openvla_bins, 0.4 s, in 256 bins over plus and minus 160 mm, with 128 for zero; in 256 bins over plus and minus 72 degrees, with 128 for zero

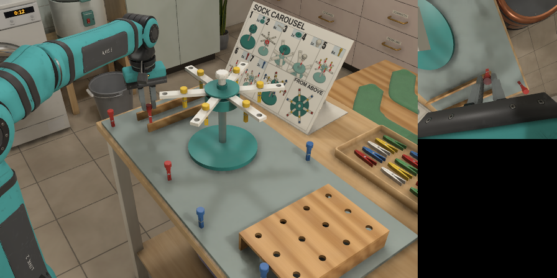R -172 -98 1253, 3 79 61, -95 22 -24, 17. Camera 807, -3 -79 -61

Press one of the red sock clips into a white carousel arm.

170 57 93 128 128 128 1
